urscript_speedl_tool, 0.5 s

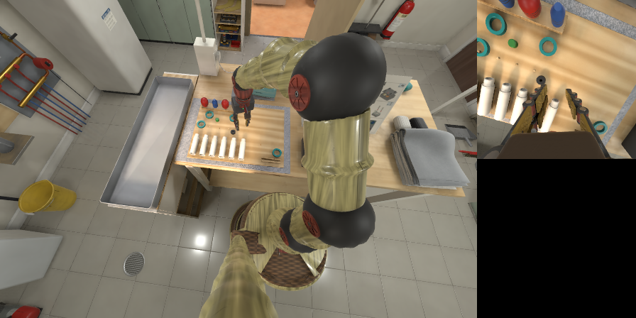R 20 693 485, 0 100 0, 96 0 26, 41. Base. Camera 794, 0 92 38, 100 0 0

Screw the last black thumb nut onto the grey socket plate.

speedl(in_tool([0.044, -0.090, 0.059, -0.01, 0.01, -0.36]), a=5)
rq_move(175)
set_base([0.000, 0.000, 0.000])
